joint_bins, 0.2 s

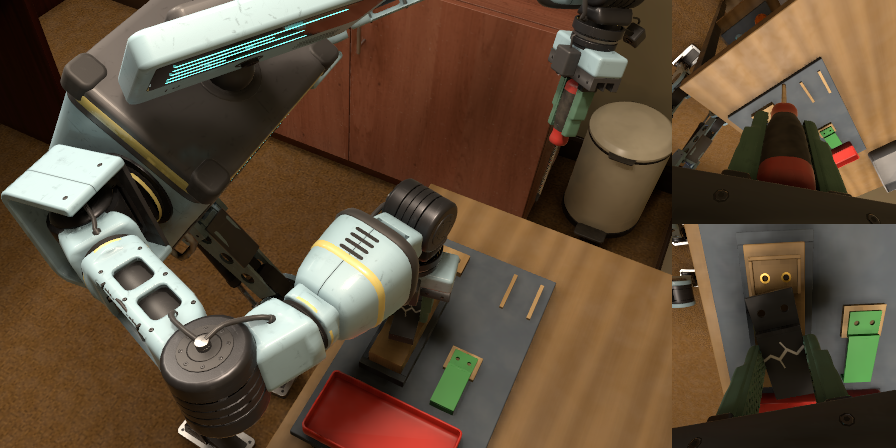R joints 136 28 -94 107 -77 89 -23, 469 -87 943, 1 1 -100, 98 19 1, 35. L joints 146 43 -93 79 -59 95 85, 563 229 1088, 0 -34 -94, 69 -68 25, 29. Torso joints 342. Base. Camera 652 -632 1821, -31 56 -77, 88 48 0

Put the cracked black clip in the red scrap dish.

125 143 132 132 123 134 65 57 128 128 128 128 128 128 128 0 128 128 128 128
